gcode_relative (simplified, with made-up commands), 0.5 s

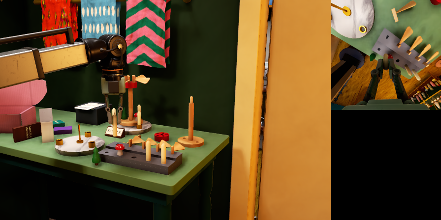R 695 -242 140, 0 -1 -100, 62 -79 0, 13. Base. Camera -168 -880 426, 86 45 -24, 47 -88 0

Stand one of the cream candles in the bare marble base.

G91 G1 X11.5 Y81.5 Z-26.6 A-0.2 B-0.4 C6.4 S8.4
